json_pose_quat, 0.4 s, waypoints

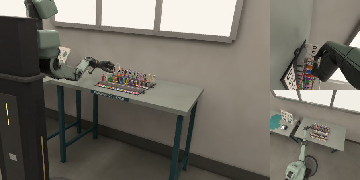R 923 -19 937, 9 -90 -42, 98 1 19, 0, tips 20 42 128, 25 66 130, 8 55 75, -13 52 67. Base. Camera -843 -838 1400, 90 31 -31, 34 -94 7
{"arm": {"position": [0.923, -0.019, 0.937], "rotation": [0.435, 0.628, 0.560, -0.320], "gripper": 0.000, "thumb": [0.020, 0.042, 0.128], "index": [0.025, 0.066, 0.130], "middle": [0.008, 0.055, 0.075], "ring": [-0.013, 0.052, 0.067]}, "base": [0.000, 0.000, 0.000]}

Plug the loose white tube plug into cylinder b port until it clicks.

{"arm": {"position": [0.923, -0.018, 0.932], "rotation": [0.436, 0.628, 0.560, -0.319], "thumb": [0.024, 0.061, 0.118], "index": [0.028, 0.049, 0.120], "ring": [-0.013, 0.051, 0.068]}}
